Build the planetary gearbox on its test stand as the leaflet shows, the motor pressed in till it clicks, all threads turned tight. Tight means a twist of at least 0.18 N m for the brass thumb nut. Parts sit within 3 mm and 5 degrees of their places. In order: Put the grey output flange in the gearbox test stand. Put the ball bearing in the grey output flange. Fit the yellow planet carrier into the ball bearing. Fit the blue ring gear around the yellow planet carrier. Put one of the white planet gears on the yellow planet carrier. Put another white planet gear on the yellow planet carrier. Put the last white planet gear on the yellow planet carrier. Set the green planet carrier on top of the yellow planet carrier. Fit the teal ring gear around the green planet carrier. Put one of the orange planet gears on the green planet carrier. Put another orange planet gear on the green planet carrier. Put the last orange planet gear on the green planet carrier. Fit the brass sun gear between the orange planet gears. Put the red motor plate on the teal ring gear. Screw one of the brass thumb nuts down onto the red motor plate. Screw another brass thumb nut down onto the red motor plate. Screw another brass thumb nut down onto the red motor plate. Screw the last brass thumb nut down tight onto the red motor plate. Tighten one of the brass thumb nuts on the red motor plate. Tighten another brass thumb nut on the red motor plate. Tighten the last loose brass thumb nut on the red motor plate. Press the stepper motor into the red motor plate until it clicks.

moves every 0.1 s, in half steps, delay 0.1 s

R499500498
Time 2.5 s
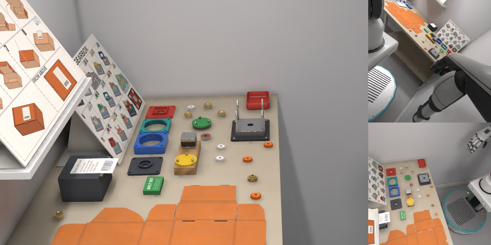C526 R666651676500600500401500485136t521485675i530648677m506649678r482650673l460647646e659549599

Ri499500500m500498500
Ri497500500m500473498r500485502l500497502
R497498499i494500500m501437479r501441491l502469509
Ri493500499m502423446r502416458l509424494
Rm503445439r503430424l510414454
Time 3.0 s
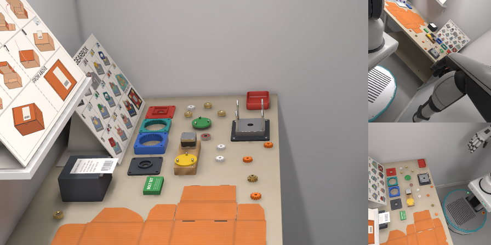C526 R666651676500600500401500485127t521485675i527648677m506617674r482626674l461638650e659549599

Rm502477457r502468435l506445436
Rm501495484l501486452
Rm500498491r501500492l500501478
Ri499501500m500500493r501501497l501502491
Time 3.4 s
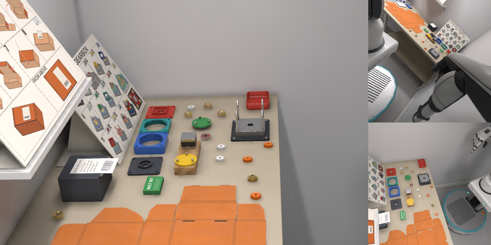C526 R666651676500600500401500485097t521484675i522643678m509562612r485557597l469554594e659549599

R497498499t500506501i500496500
R495494498t500511501i500490500
R480486498t500513501i500488500
R459480496500498500500t500513500i500489500
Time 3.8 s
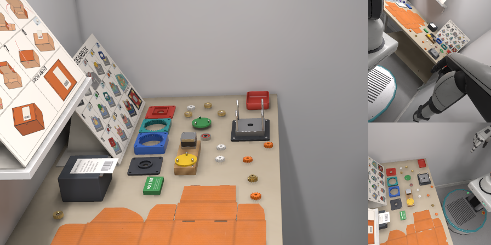C526 R666651676499600500401499485088t522491676i522638678m509562605r486557594l470556585e659549599

R431474493500496500500t500512500i500488500
R408468489500494500500t500512500i500488500
R388466487500492500500t500513500i500489500
R371464488501492502500t500512500i500488494
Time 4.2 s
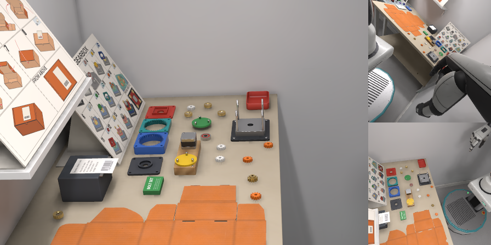C526 R652645675500600500402500482064t522506677i522622678m509562605r486557594l470556585e655549592

R364462487501492502500t500510499i500488488
R363464485502492504500t500509494i501488481
R360466484502492504500t500510487i500496491
R361470486500492504500t500508484i501497491
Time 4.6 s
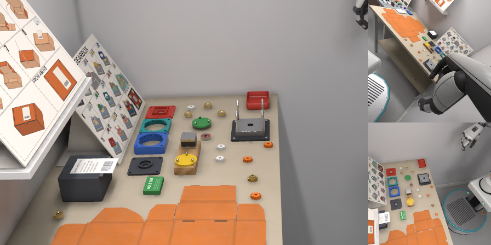C526 R624638672502600500403502476041t522521675i522605665m509562605r486557594l470556585e655549585

R361474486501492506500t500503492i501498496
R364480487501492506500t501505490
R362486488502492506500t500505497i500497501m500500499r500500499l500500499
R362494488502492506500t500502496i500500499m500500501l501500500
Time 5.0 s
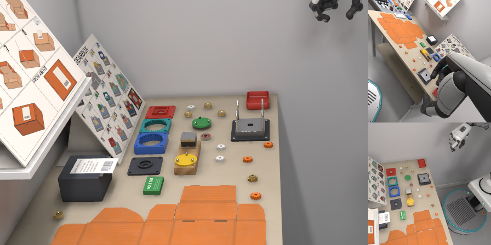C526 R594632669503600499405502470031t522529660i523601657m509562605r486557594l470556585e656549589

R363498485501492506500t499500503i500498499m501500500
R366500486501492506500t500504501i501495497m500500497r499500497l500500497
R380500489501494508500t501500500i500499500m500500499r499500500l500499500
R402498490501496508500t502500496i500503501m500500501r500500501l500500501
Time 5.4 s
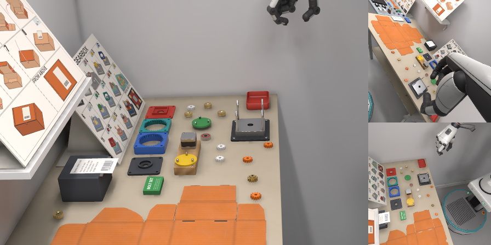C526 R564632666503600499407503463026t522533659i524598656m509562605r486557593l470556584e649549600

R431498493502496506500t501498496i499504501r500500502
R455500496m500500501
R478500499
R494498501
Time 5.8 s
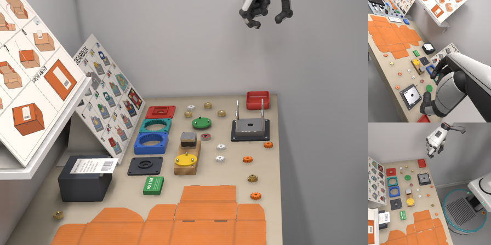C526 R548632664502600500408502460027t523533655i523601657m509562605r486557594l470556585e643551606

hold
hold
hold
hold
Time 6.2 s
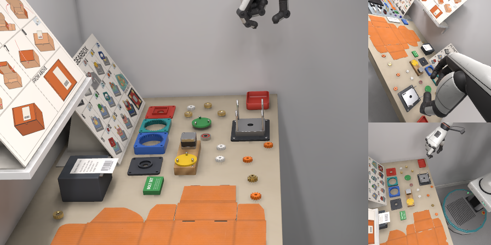C526 R547632664500600500408500461027t523533654i523601656m509562605r486557594l470556585e643551606

hold
hold
R502498499
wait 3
B504499494
B514497480
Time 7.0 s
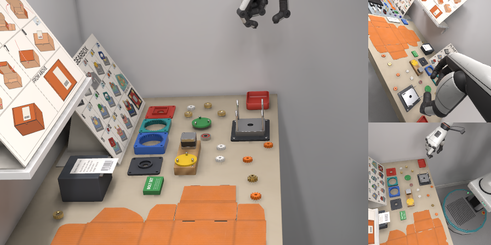C526 R547632665500600500408500461027t523533654i523601656m509562605r486557594l470556585e643551606

B526495462
B536492449
B540491443
B538491445
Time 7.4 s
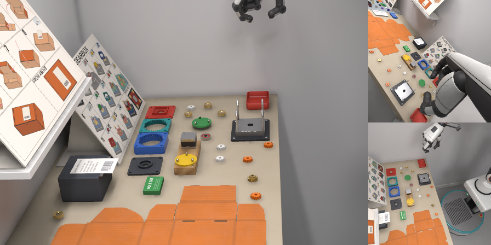C526 R544631680500600501404500472027t523533654i523601656m509562605r486557594l470556585e634551609

B531493454
B520495470
hold
hold
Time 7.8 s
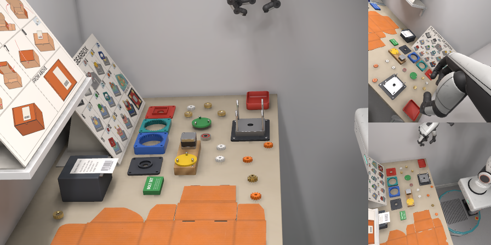C526 R543632696500600500401500484027t523533654i523601656m509562605r486557594l470556585e622551616

hold
hold
hold
hold
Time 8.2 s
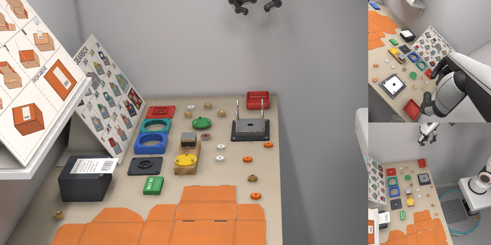C526 R543632696500600500401500484027t523533654i523601656m509562605r486557594l470556585e623551616

hold
R502500499
R502508499e500510500
R502522499e500524500
R500538497e500536500
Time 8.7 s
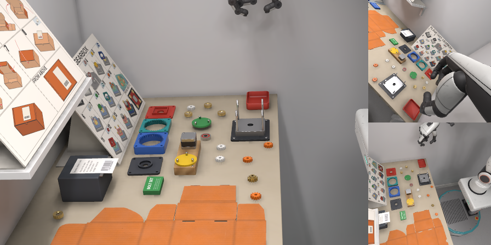C526 R543633696500600500401500484027t523533654i523601656m509562605r486557594l470556585e622551616

R499548498e498542501
R499550498e498544501
R502546499e500544500
R502540499e500542500
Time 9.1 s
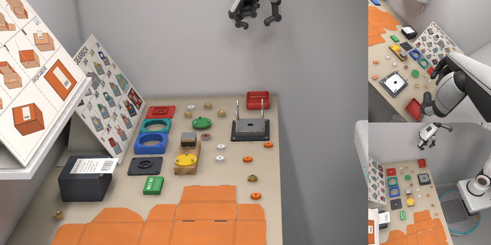C526 R543644696500600500401500484027t523533654i523601656m509562605r486557594l470556585e622560616

R502540499e500542500
R500540497e500542500
R500540497e500542500
R502540499e500540500
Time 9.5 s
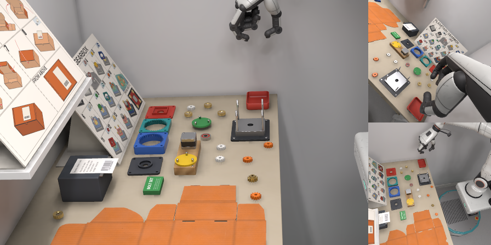C526 R543653696500600500401500484027t523533654i523601656m509562605r486557594l470556585e622569616

R502538499e500540500
R500536500e500542500
R500526500e502542499
R500512497e502524499
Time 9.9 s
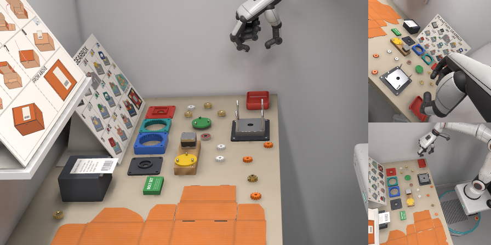C526 R543661696500600500401500484027t523533654i523601656m509562605r486557594l470556585e622578616

hold
hold
hold
hold
R492500493
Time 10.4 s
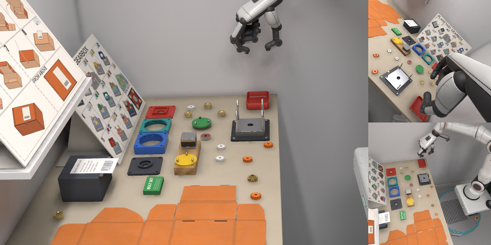C526 R543662696500600500401500484027t523533654i523601656m509562605r486557594l470556585e622581616

R481500484503500500500
R462500466506500501500
R445498451507502502500
R424498437510502503500
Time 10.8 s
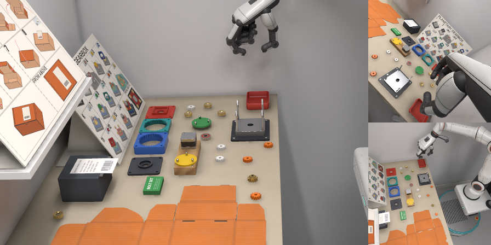C526 R539662692500600502401500484027t523533654i523601656m509562605r486557594l470556585e622581614

R408500424512502503500
R399504416514502505500
R398510412514502505500
R396518413512500506500
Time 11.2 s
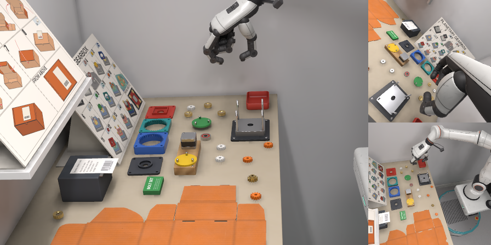C526 R520663677500600509401501486027t523533654i523601656m509562605r486557594l470556585e623580608

R395528411513500508500
R396540413513502508500
R395546411513502508500
R399552416512500506500
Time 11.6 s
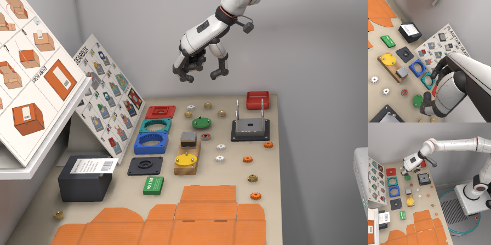C526 R497669659499598519401501487027t523532654i523601656m509562605r486557594l470556585e618581606

R405554421510500507500
R416560428510500507500
R425560434510500507500
R430560440508500507500
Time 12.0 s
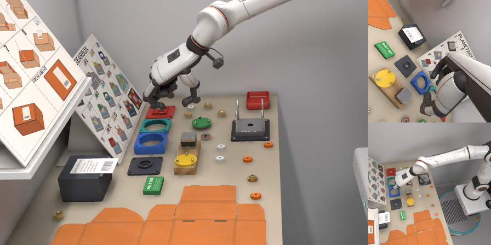C526 R477681643497596527401500489027t523533654i523601656m509562605r486557594l470556585e605584607

R434558442506500505500
R441554449506500505500
R448550454506500505500
R462544466505500504500
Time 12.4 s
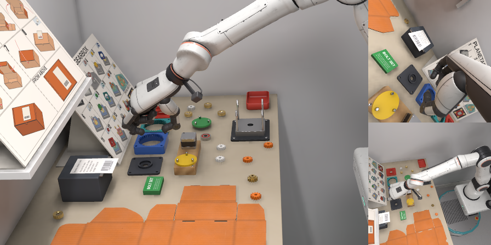C526 R462694631496594533401499490027t523532654i523601656m509562605r486557594l470556585e591589605

R477534480
R490524493502498503500
R497514500
hold
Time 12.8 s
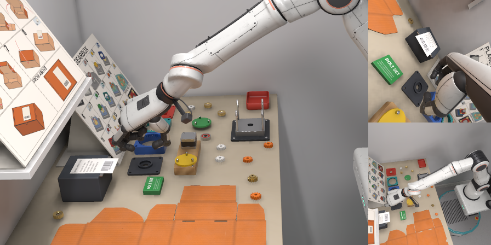C526 R456702626495593535401499490027t523532654i523601656m509562605r486557594l470556585e584593603

hold
R503498500
hold
R502500499
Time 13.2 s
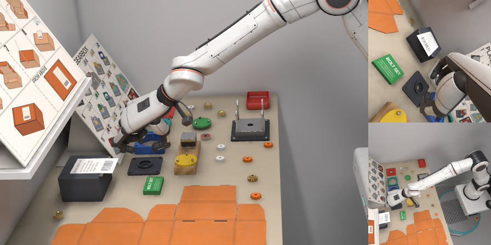C526 R456703626494593536401498489027t523532654i523601656m509562605r486557594l470556585e583593604

R501508502
R501518502
R502526503498502501500
R501532502
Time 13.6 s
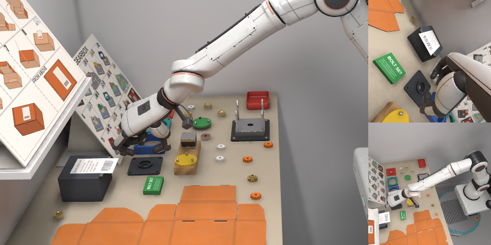C526 R456706626495593535401498489027t523532654i523601656m509562605r486557594l470556585e582594604

R503534500
R503530500
R501520502
R501512502
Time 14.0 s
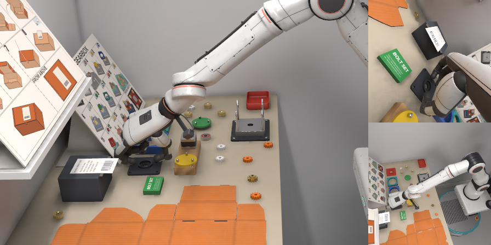C526 R456713626494593535401498490027t523532654i523601656m509562605r486557594l470556585e579596604

R503506500
hold
hold
Rt501505501i500497500
Rt501510501i501492500
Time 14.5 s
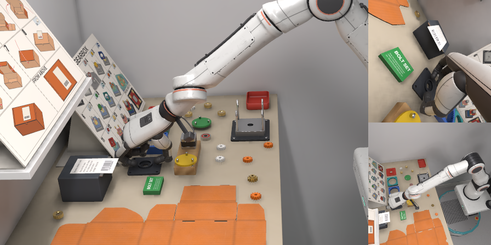C526 R456714627494593535401498490027t523533654i523601656m509562605r486557594l470556585e579597604

Rt501512500i501488500
Rt500501499i500498499
Rt501501498i501498498m500500498r500500498l500500498
Rt501504498i501496498m500500496r500500496l500500496
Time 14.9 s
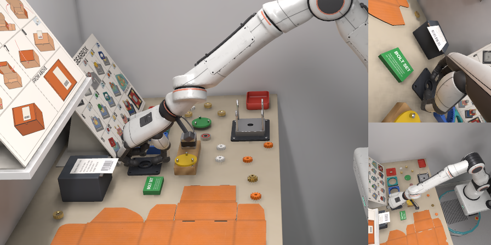C526 R456714626494593535401498490018t523539655i524595657m509562605r486557594l470556585e579596604

Rt501503499i501497499m500500496r500500496
Rm500500496r500501496l501501497
Rt500504499i500496499m500500497r500501497l501501498
R500498500t500505499i500495499m500500497l501501498
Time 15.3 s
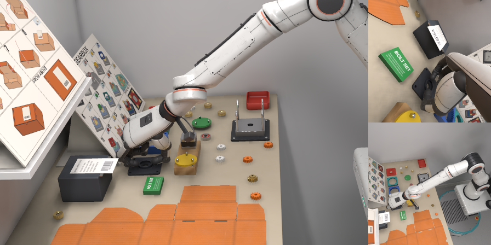C526 R456714627494593535401498490018t524539654i524595656m509562600r486558589l470556580e579597604

R500488500t501506499r500501498
R501476502i501494498m500500498l500500499
R501456502t501507498i501493497m500501498r500501498l500500498
R503442500m500500496r500501496l500501497
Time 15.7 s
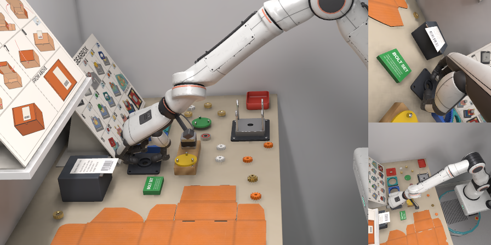C526 R456711627494593535401498490018t524539655i524595657m509562597r486559587l470557579e580596604

R511430504t500508497i501492497m500500496l501501497
R520426510t501509497i502491497m500500496r499501496l501501497
R539428521t501510497m500501497r499501497l500501497
R559434531i502490496l500501498
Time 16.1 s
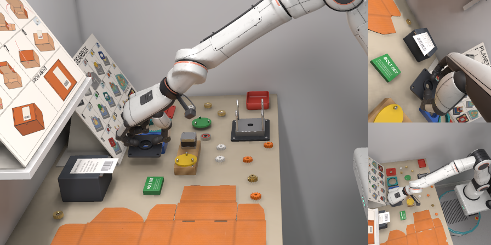C526 R459697628494593535401497490018t524539655i524595657m509562592r486560582l470558575e587591604

R581448544499502498500t500511496i501489496
R597462555t501512495l501500501
R599482555i502488495
R594494552500502497500t501513495i502487494
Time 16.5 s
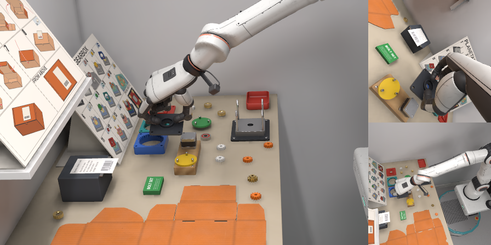C526 R476687638493593535401497490018t524540655i524595657m509563591r485560581l469559574e603584604

R581500544500504497500
R569500538t501514495i502486494l500500499
R561500534
R557500532t501515494i503485493m500501499r500501499
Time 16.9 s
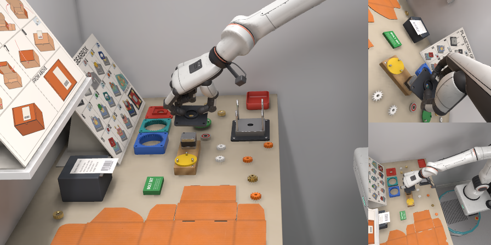C526 R493687646494594535400496491018t524540655i524595657m509563591r485560581l469559574e617581603

R556500531
R560500532
R566500538
R574500542499502498500
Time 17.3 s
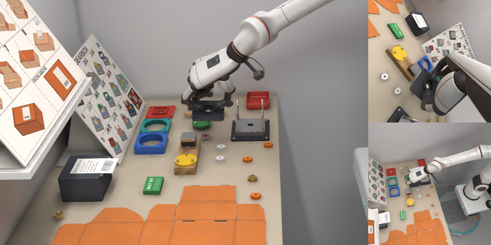C526 R505687653494594535400497491018t524540655i524595657m509564590r486561580l469559573e625579601

R586500548
R594500552500502497500
R589500551i502485494m500500499r500501499l500500499
R575504543500502497500
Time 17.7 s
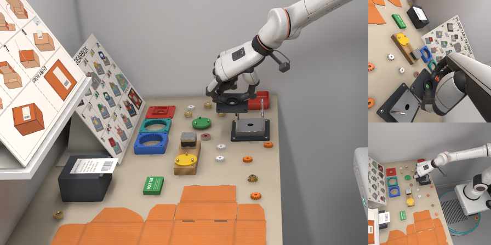C526 R523686663494594535400496492018t524540655i524595657m509564590r486561580l469559573e635579596

R556512531
R537520519500502497500
R518522511
R506520505
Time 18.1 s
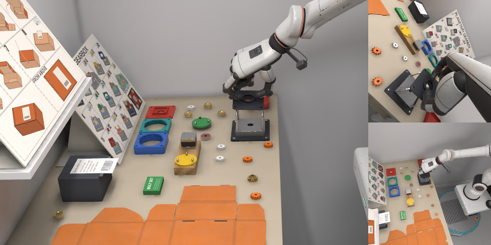C526 R534689669494594535400496493018t524540655i524595657m509564589r486561580l468559572e638580593

hold
hold
hold
R500500500496504498500
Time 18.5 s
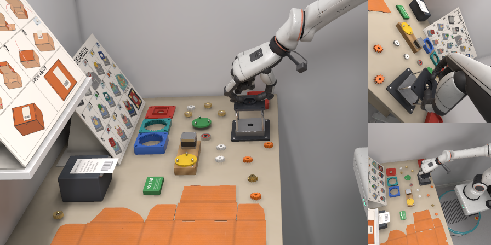C526 R534691670495594535400497493018t524540655i524595657m509564589r486561580l468559572e637580594

R498502501492506496500
R498504501
R500504500
R500504500
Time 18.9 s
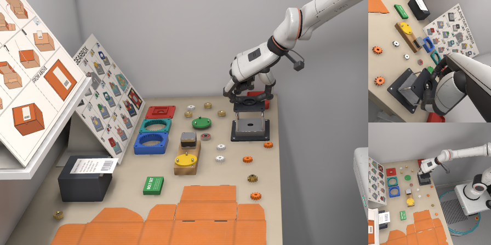C526 R534692670497595531400499496018t524540655i524595657m509564589r486561580l468559572e635579595

R500504500
R500504500
R501504502
hold
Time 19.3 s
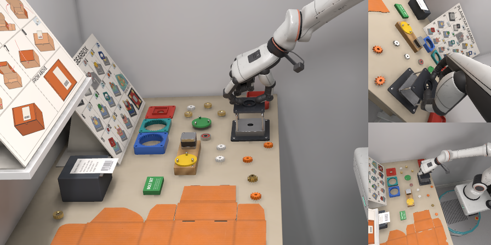C526 R534693670497595531400499496018t524540655i524595657m509564589r486561580l468559572e635579595

R502500499
hold
hold
R500506500
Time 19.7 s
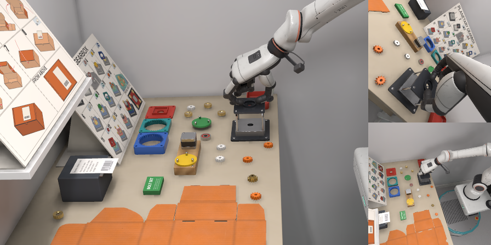C526 R534693670497595531400499496018t524540655i524595657m509564589r486561580l468559572e635579595

R500514500
R501524502
R503532500
R502542499
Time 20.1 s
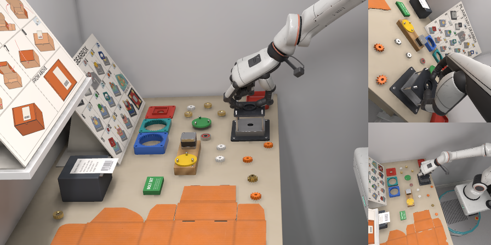C526 R534697670497595531400499496018t524540655i524595657m509564589r486561580l468559572e633579597

R500542500
R500538500
R502532499
R502522499
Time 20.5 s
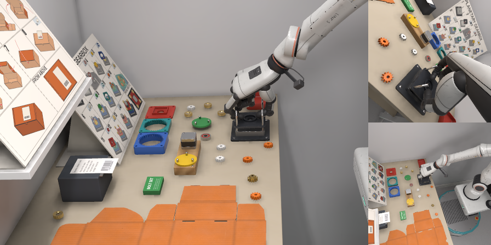C526 R534706670498595531400499496018t524540655i524595657m509564589r486561580l468559572e628579601

R502512499t501514494i502486494m500500499
Rt501509496i502491496r500500499l501501500
Rt500508497i501492497
Rt501509496i502491496
